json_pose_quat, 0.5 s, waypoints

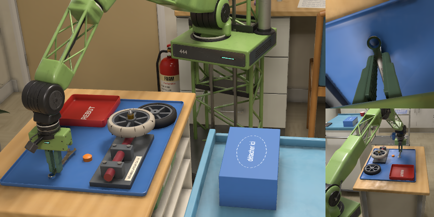R 1071 -2 751, 0 1 -100, 29 -96 0, 12. Base. Camera 2040 1010 1600, -75 -49 -44, -52 85 -6
{"arm": {"position": [1.071, -0.002, 0.751], "rotation": [0.003, -0.989, -0.146, -0.002], "gripper": 0.012}, "base": [0.000, 0.000, 0.000]}

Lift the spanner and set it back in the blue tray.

{"arm": {"position": [1.071, -0.001, 0.743], "rotation": [0.002, -0.988, -0.152, -0.001], "gripper": 0.027}}
